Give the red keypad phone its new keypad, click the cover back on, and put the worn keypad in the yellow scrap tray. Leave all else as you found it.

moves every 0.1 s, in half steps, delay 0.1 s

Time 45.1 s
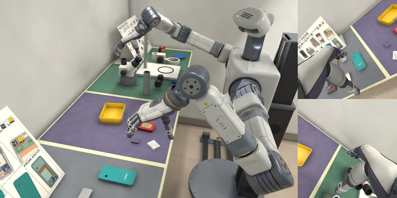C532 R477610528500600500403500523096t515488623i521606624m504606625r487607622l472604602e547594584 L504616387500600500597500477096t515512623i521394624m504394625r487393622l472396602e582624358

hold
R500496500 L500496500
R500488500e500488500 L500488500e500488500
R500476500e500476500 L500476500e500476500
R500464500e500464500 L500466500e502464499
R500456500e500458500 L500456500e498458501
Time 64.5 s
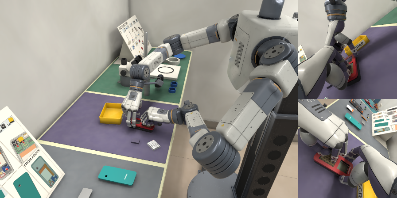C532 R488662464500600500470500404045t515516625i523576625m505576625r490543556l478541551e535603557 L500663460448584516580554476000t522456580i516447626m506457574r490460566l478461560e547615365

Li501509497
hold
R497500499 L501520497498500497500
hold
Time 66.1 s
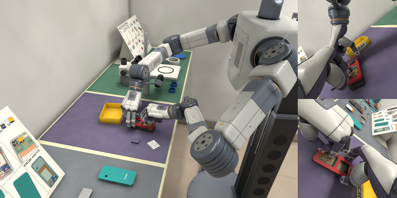C532 R487662464500600500470500404045t514516624i524576625m507576626r490543556l478541551e535603557 L500657459452587514583550474000t521457581i518459622m506457574r490460566l478461560e546613364

R494474526t503531492i498484497 L499466503485500454500i499497501
R499466554 L495484506482500447500i500498501
R506464579 L493488505484500445500
R510464595t503530492m500484495 L496490505486500456500i500498501
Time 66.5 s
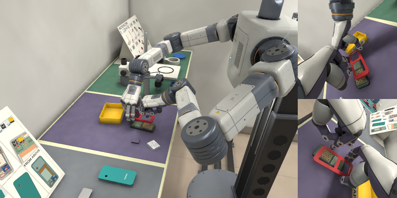C532 R486657471500600500470500405045t514516624i523576625m506576626r490543556l478541551e536601561 L501651459481598505594520471000t521457581i518456623m506457574r490460566l478461560e538603365

R511464597 L499494503491500470500i499498501
R510464595e541472569 L501498502496500483500i499498501
R507466590e539470563 Li499498501
R504474573
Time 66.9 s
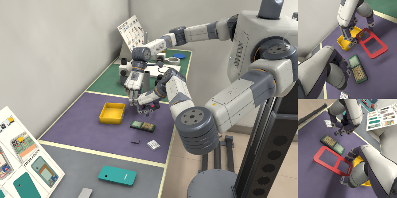C532 R488649491499600500470500405045t515516624i523576625m507576626r490543556l478541551e544597576 L501649460500600500596500471000t521456580i517454624m506457574r490460566l478461560e533598368

R505484553
R502490528
R500496510
hold
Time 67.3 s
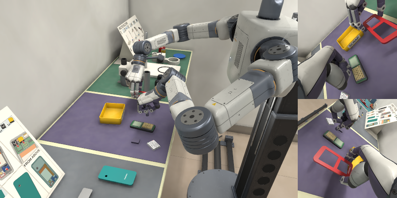C532 R489646500500600500470500404045t515516624i523576625m507576626r490543556l478541551e549593584 L501649460500600500596500471000t521456580i517454624m506457574r490460566l478461560e533598369

hold
hold
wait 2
R502500499t504530493
R503502501
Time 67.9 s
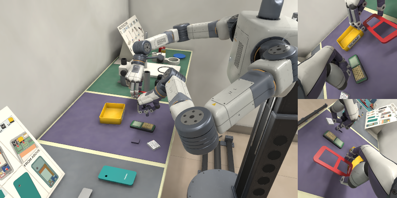C532 R489646500500600500470500404045t515516624i523576625m507576626r490543556l478541551e549593584 L501650460500600500596500471000t521456580i517454624m506457574r490460566l478461560e533598369

hold
hold
hold
Li500498501
Lt499499507i498490503
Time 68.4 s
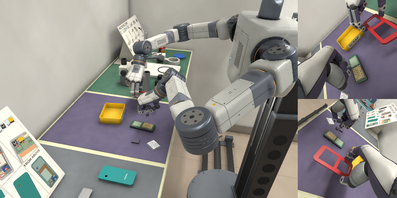C532 R489646500500600500470500404045t516515624i523576625m507576625r490543556l478541551e549593584 L501650460500600500596500471000t521456580i517454624m506457574r490460566l478461560e533598369

Lt497507528i497471505
Lt496530542i498456502l501500500
Lt495553532i500459498
Lt497547514i501469495
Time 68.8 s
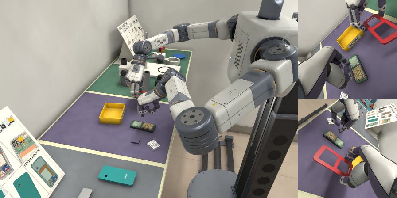C532 R489646500500600500470500404045t516515624i523576625m507576625r490543556l478541551e549593584 L501650460500600500596500471008t519464609i515425629m506457574r490460566l478461560e533598369

Lt498525502
Lt500509499
Lt500503499
L500502500t500493501i500506502
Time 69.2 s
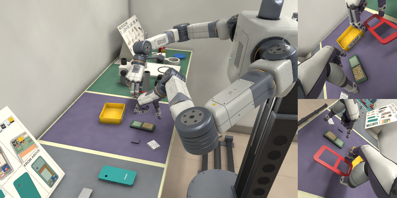C532 R489646500500600500470500405045t516515624i523576625m507576625r490543556l478541551e549593584 L501650460500600500596500471068t515510624i516396624m506457574r490460566l478461560e533598369

L500508500t500489501i500511502
L500514500t500487499i500512501e500498500
Rt501531493i499485497m499485496 L500518500500502500500t500489494i500510496
L500520500t499489488i499509491
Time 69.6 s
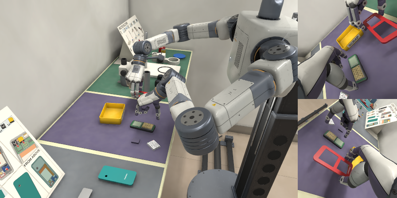C532 R489646500500600500470500405045t516515624i523576625m507576625r490543556l478541551e549593584 L501651460500600500596500471056t516502625i516404626m506457574r490460566l478461560e533598369

R500500500 L502524499499502498500t500489484i500513482
L503522501t500495491i501510486
L503522501500502500500t501495494i501503493
L500522500t500498498i500499501
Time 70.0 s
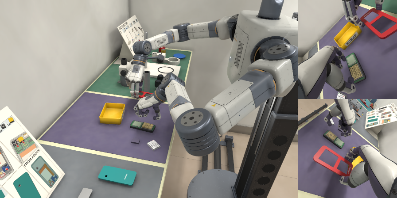C532 R489646500500600500470500404045t515515625i524576625m506576626r490543556l478541551e549593584 L501655459500600500595500470032t516486611i515421612m506457574r490460566l478461560e534599369

L500522500t500492497i500505500m500500498r500499498l501499498
L500522500500502500500t499499500i500503499m500500499r500499499l501500499
L503522501t500501499i500500498m500500501r500500501
L502522499r500500501l500500501
